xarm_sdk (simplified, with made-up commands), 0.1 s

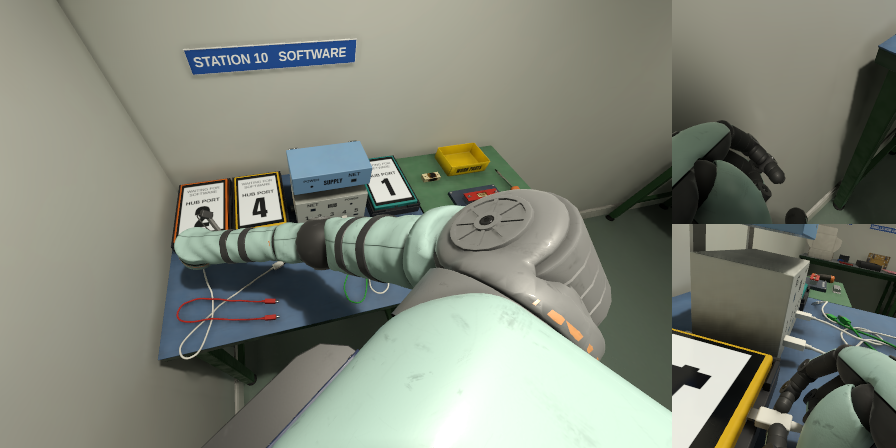R 497 -217 29, 40 -42 -82, -62 -78 9, 3, tips 14 28 90, 18 48 92, 6 38 53. L 174 173 7, 19 -58 -80, -69 -66 31, 14, tips 14 -21 90, 14 -58 91, 5 -37 62. Base. Head -44 51. Camera 66 -52 658, 42 -43 -80, -69 -72 3
right.set_servo_cartesian([497.5, -216.9, 28.8, 173.5, -34.8, -34.8])
right.set_gripper_position(29)
right.move_thumb(13.9, 27.7, 90.1)
right.move_index(17.9, 48.0, 91.7)
right.move_middle(5.6, 38.1, 52.7)
left.set_servo_cartesian([174.1, 172.8, 7.1, 158.4, -31.3, -34.7])
left.set_gripper_position(146)
left.move_thumb(14.2, -21.1, 90.5)
left.move_index(14.1, -58.2, 91.2)
left.move_middle(5.5, -36.7, 62.0)
base.move(0.0, 0.0, 0.0)
head.move(-43.9, 51.4)

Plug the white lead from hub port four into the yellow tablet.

right.set_servo_cartesian([498.1, -217.2, 28.6, 173.5, -34.7, -34.8])
right.set_gripper_position(0)
right.move_thumb(15.9, 38.8, 85.1)
right.move_index(17.9, 37.0, 84.7)
right.move_middle(5.6, 38.1, 52.8)
left.set_servo_cartesian([174.3, 172.8, 7.0, 158.5, -31.2, -34.7])
left.set_gripper_position(148)
left.move_thumb(14.2, -20.3, 90.2)
left.move_index(13.9, -58.7, 91.1)
left.move_middle(4.7, -36.8, 62.7)
head.move(-43.7, 51.4)
